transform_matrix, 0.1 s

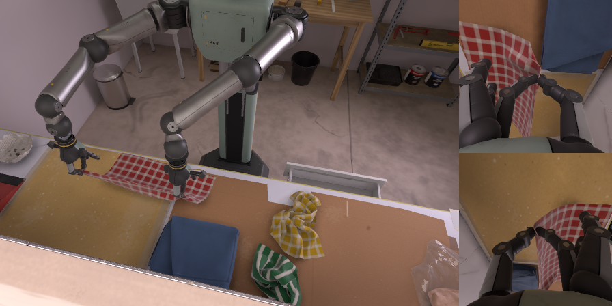R 663 -480 1031, 13 -1 -99, -99 0 -13, 0, tips 0 -8 145, 23 77 145, 0 7 148, -23 84 143. L 666 -60 1031, 13 0 -99, 99 0 13, 0, tips 0 11 143, 23 -78 145, 0 -1 146, -23 -78 145. Base. Camera 1156 227 1979, -59 -13 -79, -22 98 1
right matrix: 0.000 -0.991 0.134 0.663 -1.000 -0.001 -0.010 -0.480 0.010 -0.134 -0.991 1.031; gripper: 0.000; thumb: 0.000 -0.008 0.145; index: 0.023 0.077 0.145; middle: 0.000 0.007 0.148; ring: -0.023 0.084 0.143
left matrix: 0.000 0.991 0.131 0.666 1.000 0.000 0.002 -0.060 0.002 0.131 -0.991 1.031; gripper: 0.000; thumb: 0.000 0.011 0.143; index: 0.023 -0.078 0.145; middle: 0.000 -0.001 0.146; ring: -0.023 -0.078 0.145
base: 0.000 0.000 0.000

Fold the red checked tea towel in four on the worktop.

right matrix: -0.001 -0.991 0.136 0.670 -1.000 -0.001 -0.011 -0.481 0.011 -0.136 -0.991 1.028; thumb: 0.000 0.017 0.131; middle: 0.000 -0.031 0.122; ring: -0.023 0.089 0.140
left matrix: -0.001 0.991 0.136 0.674 1.000 0.001 0.004 -0.059 0.004 0.136 -0.991 1.030; thumb: 0.000 -0.009 0.132; index: 0.023 -0.079 0.145; middle: 0.000 0.030 0.123
